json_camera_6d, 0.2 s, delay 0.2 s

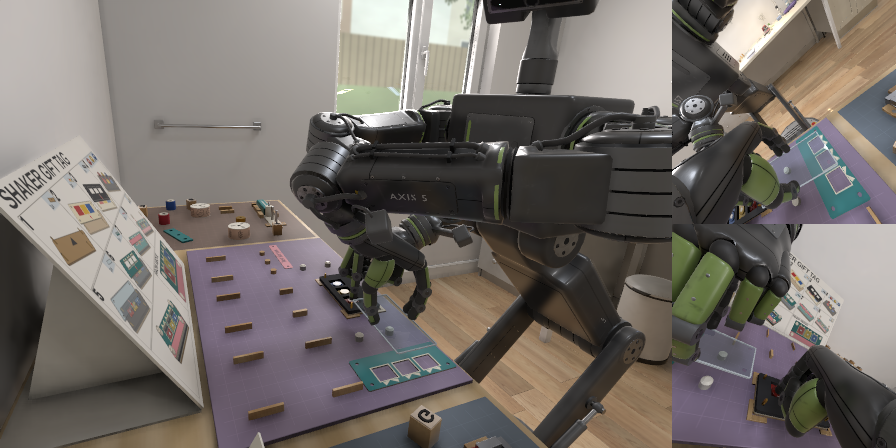R 33 121 675, -40 91 14, -90 -36 -26, 0, tips 21 44 80, 17 48 125, 6 44 74, -10 40 66, -23 38 59. L 80 124 547, -5 94 35, -92 10 -38, 43, tips 15 -19 124, 23 -75 125, 7 -78 125, -10 -43 56, -22 -41 51. Base. Camera 345, 5 -95 -31
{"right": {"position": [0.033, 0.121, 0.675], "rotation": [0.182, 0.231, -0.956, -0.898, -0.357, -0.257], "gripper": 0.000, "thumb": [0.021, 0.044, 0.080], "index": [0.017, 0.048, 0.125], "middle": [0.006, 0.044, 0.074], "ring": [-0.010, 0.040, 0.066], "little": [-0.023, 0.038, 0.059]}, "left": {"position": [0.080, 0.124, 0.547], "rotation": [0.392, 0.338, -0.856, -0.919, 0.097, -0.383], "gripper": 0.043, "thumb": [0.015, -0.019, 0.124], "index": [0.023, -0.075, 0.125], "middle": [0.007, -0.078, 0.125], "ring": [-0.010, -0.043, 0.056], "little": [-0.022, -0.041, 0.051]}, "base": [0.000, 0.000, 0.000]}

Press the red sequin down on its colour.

{"right": {"position": [0.033, 0.113, 0.673], "rotation": [0.180, 0.234, -0.955, -0.899, -0.355, -0.256], "gripper": 0.000, "thumb": [0.021, 0.044, 0.080], "index": [0.017, 0.048, 0.124], "middle": [0.006, 0.043, 0.075], "ring": [-0.010, 0.040, 0.066], "little": [-0.023, 0.038, 0.059]}, "left": {"position": [0.080, 0.124, 0.547], "rotation": [0.392, 0.337, -0.856, -0.919, 0.097, -0.383], "gripper": 0.028, "thumb": [0.016, -0.031, 0.122], "index": [0.023, -0.070, 0.124], "middle": [0.007, -0.070, 0.123], "ring": [-0.010, -0.043, 0.056], "little": [-0.021, -0.041, 0.051]}, "base": [0.000, 0.000, 0.000]}
